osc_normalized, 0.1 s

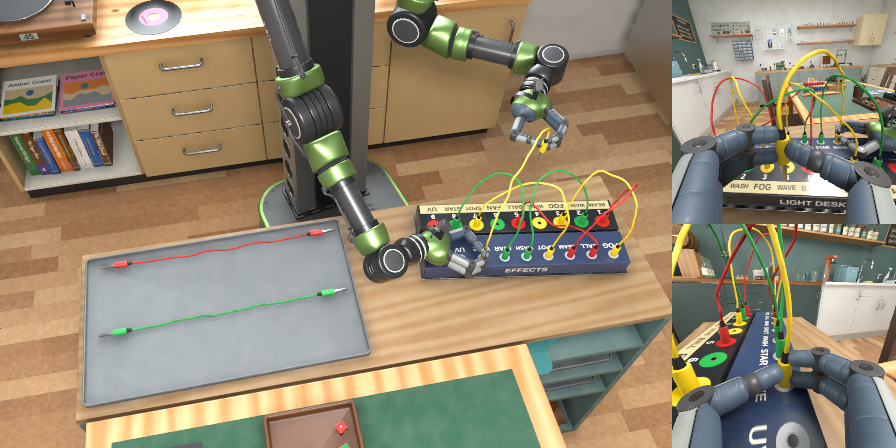R 591 82 63, 48 87 -14, 88 -46 11, 4, tips 0 -9 126, 12 11 131, -12 11 131. L 471 274 195, 95 -31 -11, -32 -94 -14, 4, tips 0 9 125, 12 -12 130, -12 -12 130. Base. Camera 1188 -539 1269, -54 24 -81, 41 91 0

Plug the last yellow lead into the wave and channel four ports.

[0.000, 0.000, 0.000, 0.000, 0.000, 0.000, 1.00, 0.000, 0.000, 0.000, 0.000, 0.000, 0.000, 0.000, 0.000, 0.000, 0.000, 0.000, 0.000, 0.000, 0.000, 0.000, 1.00, 0.000, 0.000, 0.000, 0.000, 0.000, 0.000, 0.000, 0.000, 0.000, 0.000, 0.000, 0.000]
